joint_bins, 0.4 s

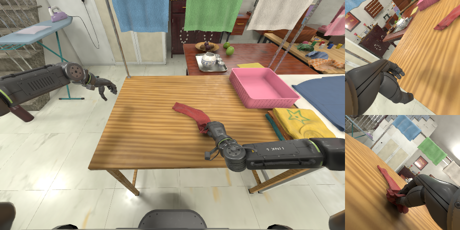R joints 78 58 -120 132 -22 -69 109, 476 -165 814, 54 8 -84, 83 12 55, 0, tips 13 34 105, 19 44 106, 8 45 107, -11 38 102, -23 72 92. L joints 98 54 -109 74 109 -43 -17, 636 320 892, 0 0 -100, -87 50 0, 46, tips 12 -10 105, 18 -69 105, 3 -69 105, -11 -69 102, -23 -71 92. Torso joints 638. Base. Head 0 48. Camera 132 0 1307, 67 0 -75, 0 -100 0

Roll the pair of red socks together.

115 130 136 126 114 127 129 0 128 128 128 128 128 128 128 128 128 128 128 128 128 128 128 128 128 128 128 128 128 128 146 128 128 128 128 128 128 128 128 128 128 128 128 128 128 128 128 128 128 128 128 128
